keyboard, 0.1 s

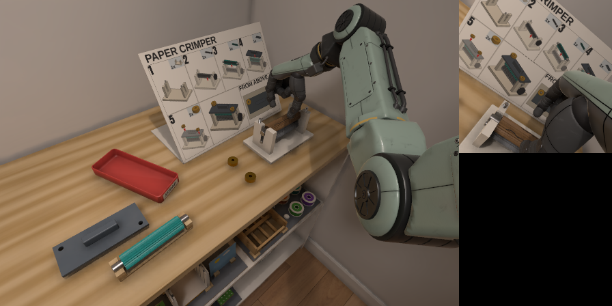R 153 382 584, -1 100 0, -64 0 77, 28, tips 19 24 148, 19 89 150, 8 52 90, -14 48 79. Base. Camera 513, 2 69 72, 100 -2 0

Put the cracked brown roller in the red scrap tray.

> d4 f2 w3 x1
